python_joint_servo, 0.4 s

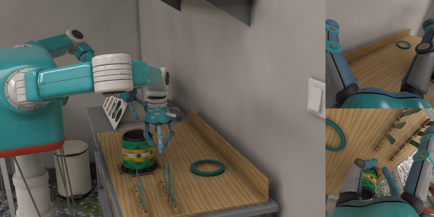R joints 88 79 -89 119 -83 74 71, 400 -313 989, 0 1 -100, -96 27 0, 17, tips 0 -15 123, 96 0 109, 0 16 123, -96 0 109. L joints 83 65 -113 118 -58 -40 -80, 511 141 1012, 70 -70 -14, -43 -57 70, 126, tips 0 94 109, 92 0 111, 0 -94 110, -95 0 109. Torso joints 474. Base. Camera -1 -1533 1492, 31 91 -29, 94 -34 -4
right.servo_j([1.529, 1.376, -1.559, 2.070, -1.445, 1.293, 1.245])
right.gripper.move(0.017)
right.move_thumb(0.000, -0.015, 0.123)
right.move_index(0.096, 0.000, 0.109)
right.move_middle(0.000, 0.016, 0.123)
right.move_ring(-0.096, 0.000, 0.109)
left.servo_j([1.453, 1.134, -1.980, 2.065, -1.012, -0.693, -1.392])
left.gripper.move(0.126)
left.move_thumb(0.000, 0.094, 0.109)
left.move_index(0.092, 0.000, 0.111)
left.move_middle(0.000, -0.094, 0.110)
left.move_ring(-0.095, 0.000, 0.109)
torso.move(0.474)
base.move(0.000, 0.000, 0.000)

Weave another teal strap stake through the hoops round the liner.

right.servo_j([1.445, 1.488, -1.570, 2.055, -1.480, 1.247, 0.938])
right.gripper.move(0.018)
right.move_middle(0.000, 0.015, 0.124)
left.move_thumb(0.000, 0.093, 0.109)
left.move_index(0.094, 0.000, 0.109)
left.move_middle(0.000, -0.094, 0.109)
left.move_ring(-0.094, 0.000, 0.109)
